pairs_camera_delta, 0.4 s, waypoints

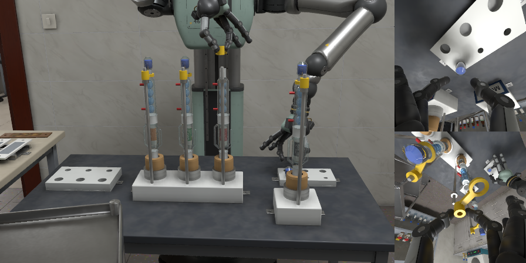R 67 -241 1216, 24 97 4, 78 -22 59, 17, tips 0 -19 144, 23 89 139, 0 16 147, -23 89 139. L 302 89 1413, -18 97 13, 63 22 -74, 39, tips 0 29 145, 23 -103 129, 0 -28 146, -23 -102 129. Base. Camera 611, -3 -95 -31

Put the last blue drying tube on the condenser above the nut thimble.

R: position x=+1 y=+16 z=-23 rotation rx=-0.1 ry=+0.7 rz=+0.2 grip=-16 thumb thumb_x=+0 thumb_y=+3 thumb_z=-1 index index_x=+0 index_y=+0 index_z=+0 middle middle_x=+0 middle_y=-5 middle_z=-1 ring ring_x=+0 ring_y=+0 ring_z=+0 | L: position x=+0 y=+0 z=+0 grip=+1 thumb thumb_x=+0 thumb_y=+0 thumb_z=+0 index index_x=+0 index_y=+1 index_z=+1 middle middle_x=+0 middle_y=+0 middle_z=+0 ring ring_x=+0 ring_y=+0 ring_z=+0 | base forward=+0 left=+0 turn_left=+0.0
